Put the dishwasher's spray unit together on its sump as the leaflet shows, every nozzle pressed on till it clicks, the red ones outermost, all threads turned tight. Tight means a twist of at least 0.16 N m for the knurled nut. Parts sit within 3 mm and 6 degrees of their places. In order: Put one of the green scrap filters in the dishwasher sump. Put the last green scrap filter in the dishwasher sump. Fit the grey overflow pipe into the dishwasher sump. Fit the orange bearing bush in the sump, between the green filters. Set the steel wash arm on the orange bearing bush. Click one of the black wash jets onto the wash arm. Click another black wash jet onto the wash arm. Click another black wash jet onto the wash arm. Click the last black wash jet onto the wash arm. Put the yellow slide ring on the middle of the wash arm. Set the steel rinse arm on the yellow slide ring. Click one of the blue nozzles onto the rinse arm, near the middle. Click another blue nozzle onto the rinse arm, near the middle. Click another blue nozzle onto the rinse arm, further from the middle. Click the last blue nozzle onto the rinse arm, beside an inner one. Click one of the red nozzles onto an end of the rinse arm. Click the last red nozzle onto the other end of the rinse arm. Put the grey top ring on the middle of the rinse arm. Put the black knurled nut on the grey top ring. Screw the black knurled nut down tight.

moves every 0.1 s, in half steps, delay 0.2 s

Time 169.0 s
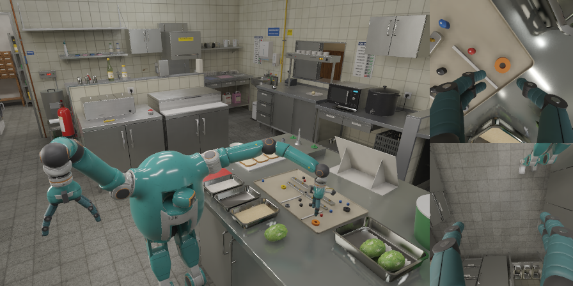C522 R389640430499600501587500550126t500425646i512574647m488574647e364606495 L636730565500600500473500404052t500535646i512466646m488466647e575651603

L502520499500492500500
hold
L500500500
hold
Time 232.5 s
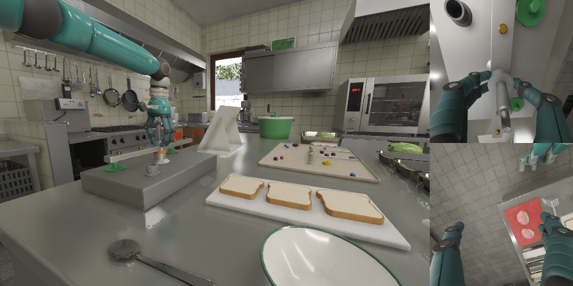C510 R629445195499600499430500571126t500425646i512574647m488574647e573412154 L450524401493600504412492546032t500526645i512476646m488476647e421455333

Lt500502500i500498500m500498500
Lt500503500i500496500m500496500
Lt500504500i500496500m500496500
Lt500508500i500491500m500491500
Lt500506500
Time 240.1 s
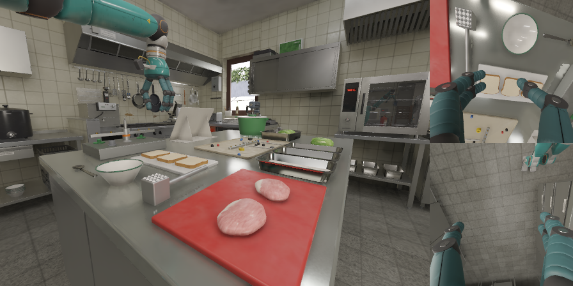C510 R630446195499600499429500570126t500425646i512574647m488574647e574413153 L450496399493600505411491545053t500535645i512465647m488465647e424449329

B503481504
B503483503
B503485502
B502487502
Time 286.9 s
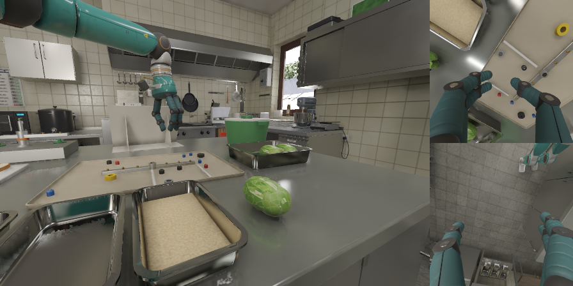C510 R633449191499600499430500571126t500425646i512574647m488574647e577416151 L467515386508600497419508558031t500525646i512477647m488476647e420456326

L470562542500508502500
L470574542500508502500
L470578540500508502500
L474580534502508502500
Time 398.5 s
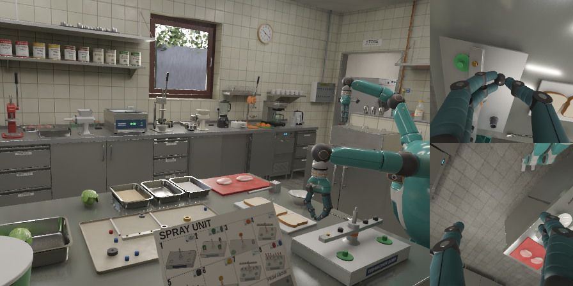C511 R710547766501600500471500404126t500425646i512574647m488574647e773514736 L601617532503600496435505576011t500514645i512485647m488487647e674563533

hold
hold
L514488491499504502500 B500501500
L526484475499508502500
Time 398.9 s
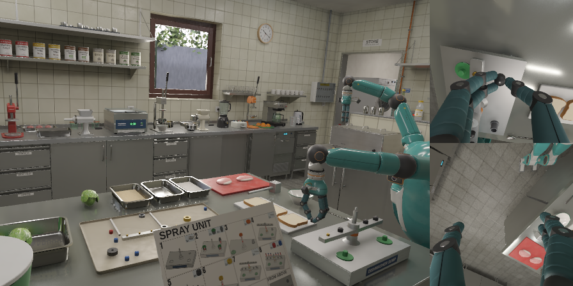C511 R709547762501600500470500405126t500425646i512574647m488574647e772514732 L598617530503600496436505577011t500514645i512485647m488487647e671563530

L541488460500512504500
L553496460499514506500
L546504468500512504500
L532514478501508503500
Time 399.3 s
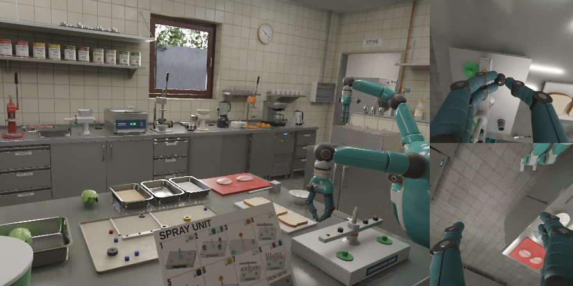C511 R709547762501600500470500405126t500425646i512574647m488574647e772514732 L603615525501600495440504580011t500514645i512485647m488487647e677561522

L515514490
hold
hold
hold
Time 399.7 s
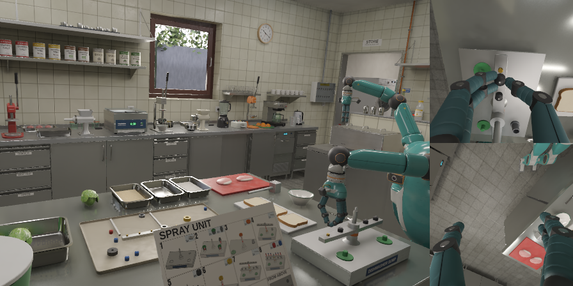C511 R709547762501600500470500405126t500425646i512574647m488574647e772514732 L611616520498600495445503584011t500514645i512485647m488487647e686559513

L500500500
hold
L498502499
hold
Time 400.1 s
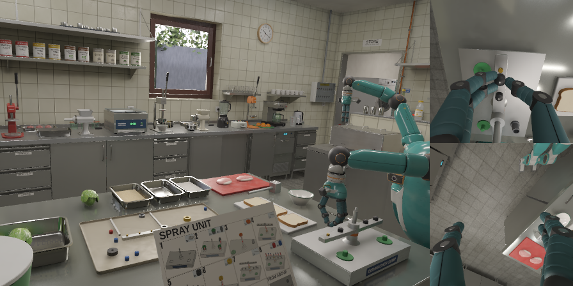C511 R709547763501600500470500405126t500425646i512574647m488574647e772514732 L611616521498600496445503584011t500514645i512485647m488487647e686559513

hold
hold
L502520501489500512500
L504540502480500521500
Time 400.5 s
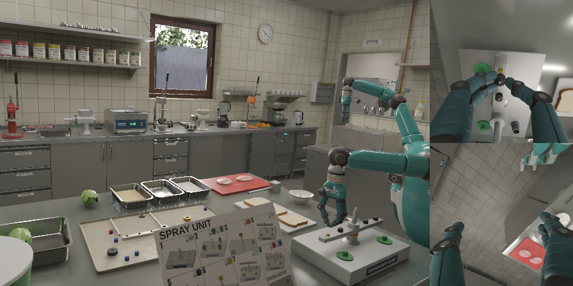C511 R709547762501600500470500405126t500425646i512574647m488574647e772514732 L611617520498600496445503584011t500514645i512485647m488487647e685559513

L506536501484500517500
L502520501
L497512501
L497510501
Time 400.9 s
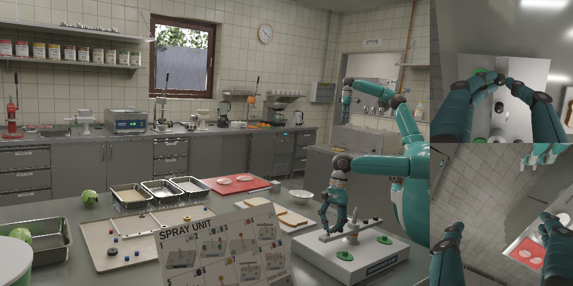C511 R709547762501600500470500405126t500425646i512574647m488574647e772514732 L611623520489598486445506583011t500514645i512485647m488487647e690559509

L500508500
L500508500
L496506498
L495504497
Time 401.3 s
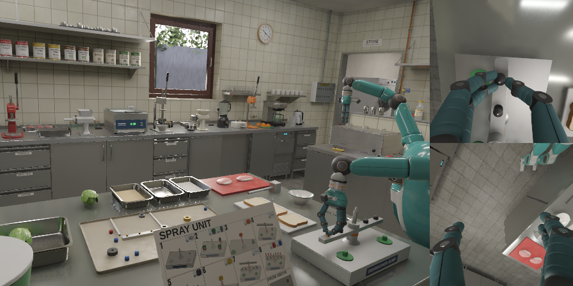C511 R709547762501600500470500405126t500425646i512574647m488574647e772514732 L611625520488598486445505583010t500514645i512485647m488487647e690560509

L494502495
L494502495503500499500
L494504495508500489500
L493504496514500478500
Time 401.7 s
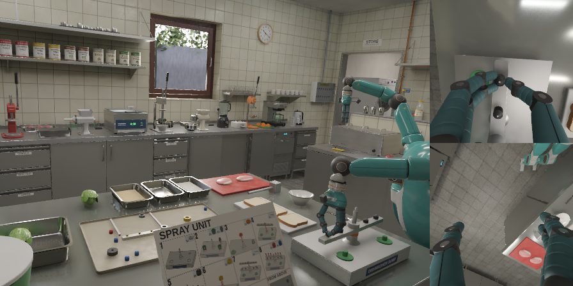C511 R709547763501600500470500405126t500425646i512574647m488574647e772514732 L610625520488598486445505583010t500514645i512485647m488488646e689560510

L495506497517500473500
L496506498517500473500
L498506499511500483500i500506498m500504498
hold
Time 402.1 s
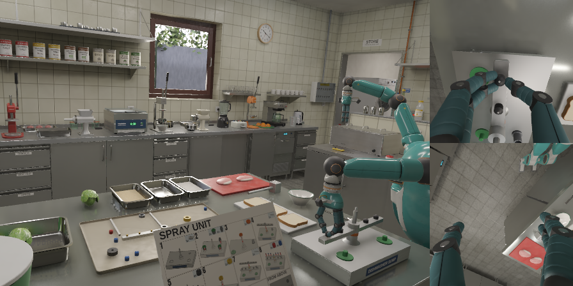C511 R709547763501600500470500405126t500425646i512574647m488574647e772514732 L609625519504600496446505584010t500514645i512485647m488488646e683563515

hold
L502506501t500492497i500507498m500506498
L502510501t500487494i500511496m500510496
L502512501t500484492i500514495m500512495
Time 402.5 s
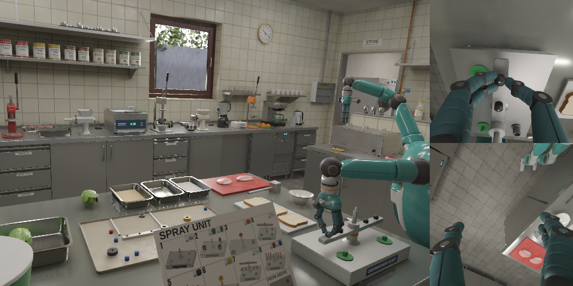C511 R709547762501600500470500405126t500425646i512574647m488574647e772514732 L609625519508600499446505584010t500514645i512485647m488488646e679565518

L502516501t500484493
L502518501
L503518499m500512496
L501520498
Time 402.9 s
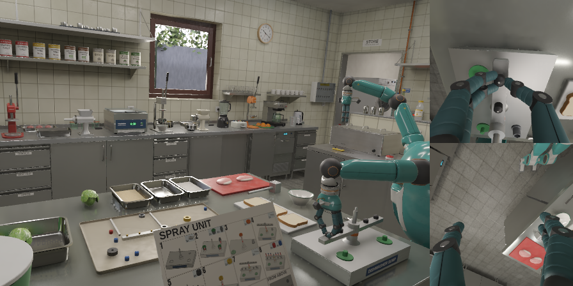C511 R709547763501600500470500405126t500425646i512574647m488574647e772514732 L609626520508600499446505584008t500512644i512486646m488488645e679565518

L501520498
hold
hold
hold
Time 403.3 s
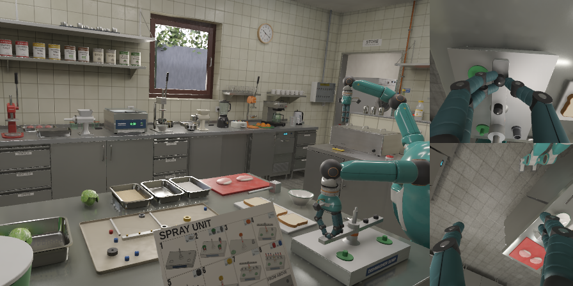C511 R710547763501600500470500405126t500425646i512574647m488574647e772514732 L610627520507600499446505584008t500513645i512486646m488488645e679565518

hold
L501522498
L501524498
L501524498
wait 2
L501514498499502502500t500486495i500511497m500510497
L501504498496502507500t500488495i500510497m500508497
L503492499497500505500t500489496i500509498m500508498
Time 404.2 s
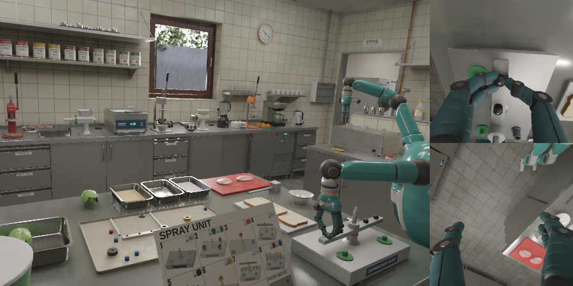C511 R710547763501600500470500405126t500425646i512574647m488574647e772514732 L610627520507600499446505584008t500513645i512486645m488489645e679566518

L503482499t500492497i500507498m500505498
L500480500500500500500
L500484500m500506498
L499492502
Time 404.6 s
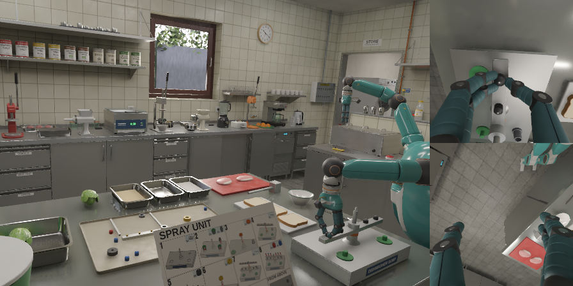C511 R709547762501600500470500405126t500425646i512574647m488574647e772514732 L610625520504600497446505584009t500514645i512486647m488488646e682564516

hold
hold
hold
L500514500
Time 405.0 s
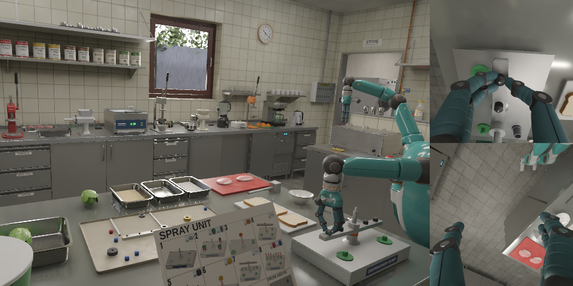C511 R709547762501600500470500405126t500425646i512574647m488574647e772514732 L610624520504600497446505584010t500514645i512486647m488488646e682563516

L499526497500498500500
L501524498
hold
L500498500
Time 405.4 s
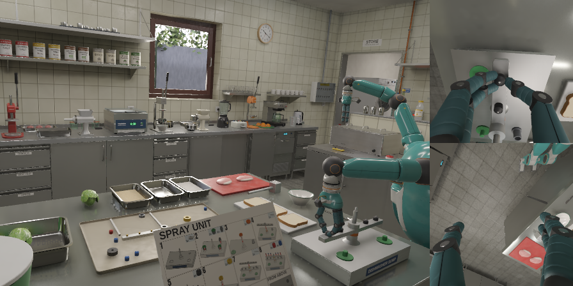C511 R709547762501600500470500405126t500425646i512574647m488574647e772514732 L610626520504600497446505584010t500514645i512485647m488488646e682564516

L501490498
hold
L500496500
hold
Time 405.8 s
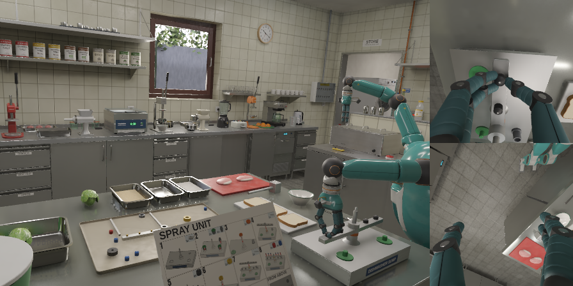C511 R709547762501600500470500405126t500425646i512574647m488574647e772514732 L610626520504600497445505584010t500514645i512486647m488488646e682564516

L500500500
Lt500494497i500506498m500504498
Lt500498499i500502499m500502499
Lt500501500i500499500m500499500
Lt500502500i500498500m500498500
Lt500503500i500496500m500496500
Lt500504500i500496500m500495500
Lt500508500i500492500m500490500
Li500494500m500492500
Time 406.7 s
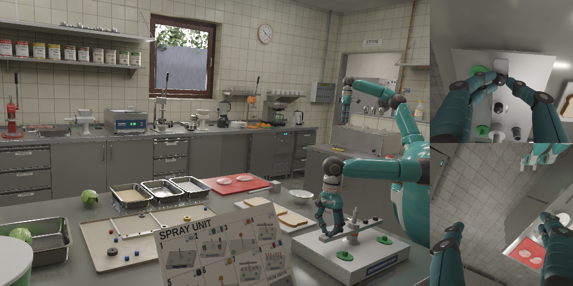C511 R709547762501600500470500405126t500425646i512574647m488574647e772514732 L610625520504600497445505584015t500516645i512483647m488486646e682564516

Li500496500
hold
hold
hold
